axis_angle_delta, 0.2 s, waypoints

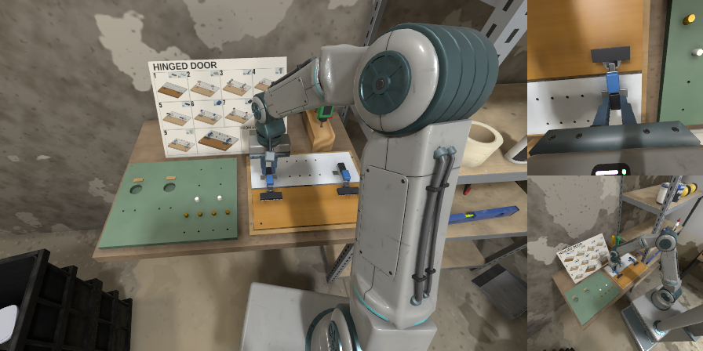R 475 221 37, 0 0 -100, -24 97 0, 18. Base. Camera -2 161 588, 63 10 -77, 16 -99 0

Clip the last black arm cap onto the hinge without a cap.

position: 0.0 0.0 0.1; rotation: 0.28 0.94 0.19 0.2; gripper: 0.0
base: 0.0 0.0 0.0
